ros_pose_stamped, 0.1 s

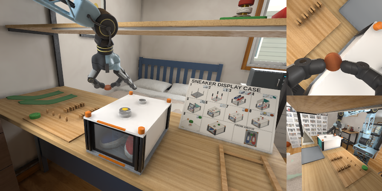R 611 -200 239, 38 16 -91, 53 -85 7, 24, tips 0 -27 158, 30 109 169, 0 21 161, -30 119 162. Base. Camera 23 -538 421, 91 26 -31, 29 -96 6
pose: {position: {x: 0.6108, y: -0.1999, z: 0.2387}, orientation: {x: -0.938, y: -0.274, z: -0.209, w: 0.026}}
gripper: {position: 0.0244}
thumb: {thumb_x: 0.0000, thumb_y: -0.0270, thumb_z: 0.1584}
index: {index_x: 0.0303, index_y: 0.1094, index_z: 0.1694}
middle: {middle_x: 0.0000, middle_y: 0.0207, middle_z: 0.1605}
ring: {ring_x: -0.0303, ring_y: 0.1192, ring_z: 0.1618}
base: {forward: 0.0000, left: 0.0000, turn_left: 0.000}

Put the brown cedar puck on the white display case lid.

pose: {position: {x: 0.6202, y: -0.2582, z: 0.2429}, orientation: {x: -0.955, y: -0.208, z: -0.211, w: 0.020}}
gripper: {position: 0.0098}
thumb: {thumb_x: 0.0000, thumb_y: -0.0231, thumb_z: 0.1570}
index: {index_x: 0.0303, index_y: 0.1096, index_z: 0.1695}
middle: {middle_x: 0.0000, middle_y: 0.0150, middle_z: 0.1583}
ring: {ring_x: -0.0303, ring_y: 0.1195, ring_z: 0.1616}
